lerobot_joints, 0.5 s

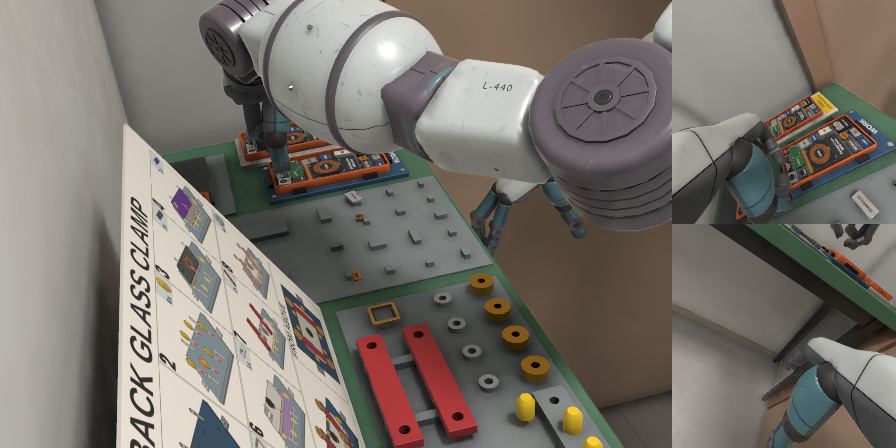R joints -16 13 -15 121 -6 -62 20, 351 -147 677, -9 -2 -100, 100 3 -9, 119, tips 21 -14 152, 30 130 154, 6 130 154. L joints 64 21 -63 80 70 -64 -28, 718 -66 895, -1 6 -100, -28 96 6, 4, tips 24 -41 134, 27 -76 136, 9 -54 92. Torso joints 553. Base. Camera 585 902 1407, 6 -84 -54, -99 1 -11
{"right_j1.pos": -16.1, "right_j2.pos": 13.0, "right_j3.pos": -14.8, "right_j4.pos": 120.7, "right_j5.pos": -6.3, "right_j6.pos": -61.8, "right_j7.pos": 19.5, "right_grip.pos": 100, "right_thumb_x.pos": 21.3, "right_thumb_y.pos": -13.7, "right_thumb_z.pos": 151.9, "right_index_x.pos": 29.9, "right_index_y.pos": 129.6, "right_index_z.pos": 153.6, "right_middle_x.pos": 5.8, "right_middle_y.pos": 130.3, "right_middle_z.pos": 154.5, "left_j1.pos": 64.5, "left_j2.pos": 20.9, "left_j3.pos": -63.0, "left_j4.pos": 79.5, "left_j5.pos": 69.5, "left_j6.pos": -64.2, "left_j7.pos": -27.6, "left_grip.pos": 4, "left_thumb_x.pos": 24.1, "left_thumb_y.pos": -40.6, "left_thumb_z.pos": 133.7, "left_index_x.pos": 26.7, "left_index_y.pos": -76.2, "left_index_z.pos": 135.8, "left_middle_x.pos": 8.8, "left_middle_y.pos": -54.4, "left_middle_z.pos": 92.1, "t1.pos": 553.2, "forward.pos": 0.0, "left.pos": 0.0, "turn_left.pos": 0.0}

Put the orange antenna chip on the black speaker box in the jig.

{"right_j1.pos": -16.1, "right_j2.pos": 13.0, "right_j3.pos": -14.8, "right_j4.pos": 120.8, "right_j5.pos": -6.3, "right_j6.pos": -61.8, "right_j7.pos": 19.5, "right_grip.pos": 100, "right_thumb_x.pos": 21.2, "right_thumb_y.pos": -13.5, "right_thumb_z.pos": 151.9, "right_index_x.pos": 30.0, "right_index_y.pos": 129.5, "right_index_z.pos": 153.6, "right_middle_x.pos": 5.7, "right_middle_y.pos": 130.2, "right_middle_z.pos": 154.5, "left_j1.pos": 65.7, "left_j2.pos": 21.3, "left_j3.pos": -63.6, "left_j4.pos": 80.2, "left_j5.pos": 70.4, "left_j6.pos": -64.6, "left_j7.pos": -26.7, "left_grip.pos": 4, "left_thumb_x.pos": 24.0, "left_thumb_y.pos": -40.8, "left_thumb_z.pos": 133.7, "left_index_x.pos": 26.7, "left_index_y.pos": -75.6, "left_index_z.pos": 135.8, "left_middle_x.pos": 8.8, "left_middle_y.pos": -54.4, "left_middle_z.pos": 92.9, "t1.pos": 553.1, "forward.pos": -0.1, "left.pos": 0.0, "turn_left.pos": 0.0}
